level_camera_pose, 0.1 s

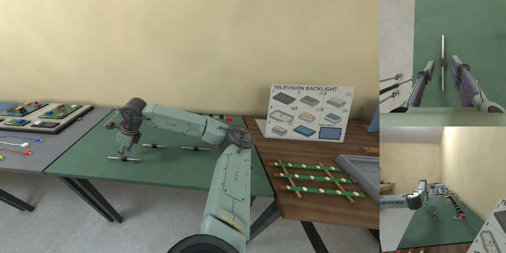R -299 436 387, -46 89 5, 10 0 100, 37. Base. Camera 505, 0 61 79, 100 0 0
R425609347454589505510500600037 B500500500

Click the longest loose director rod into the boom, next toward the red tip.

R425616347454589504510500599027
